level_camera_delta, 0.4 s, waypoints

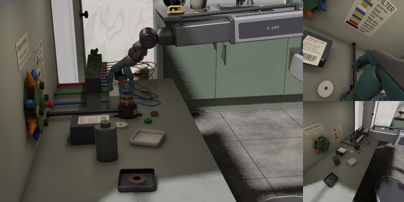R -134 533 1662, -2 100 -7, -96 0 27, 66, tips 15 7 122, 24 88 123, 6 87 123, -9 31 78, -18 32 70. Camera 1486, -1 33 94, 100 2 0

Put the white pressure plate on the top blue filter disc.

R496607473507485499501t499500500i500501500m500501500r500500499l500500500
